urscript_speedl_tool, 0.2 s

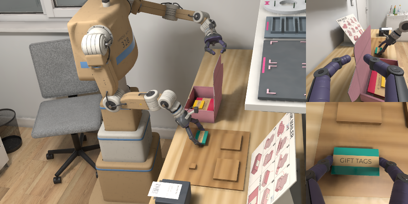R 98 1114 1463, 57 81 -16, -27 0 -96, 85, tips 0 -53 146, 0 48 147. L 231 877 1833, 8 20 -98, -99 8 -6, 24, tips 0 21 146, 0 -20 147. Base. Camera 1140, -6 53 85, 99 11 0

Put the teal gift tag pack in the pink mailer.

speedl(in_tool([0.031, -0.005, -0.045, -0.01, 0.00, 0.02]), a=5) # right
rq_move(115) # right
set_thumb([0.000, 0.016, -0.001]) # right
set_index([0.000, -0.018, -0.005]) # right
speedl(in_tool([0.000, 0.000, 0.000, 0.00, 0.00, 0.00]), a=5) # left
rq_move(207) # left
set_thumb([0.000, 0.000, 0.000]) # left
set_index([0.000, 0.000, 0.000]) # left
set_base([0.000, 0.000, 0.00])
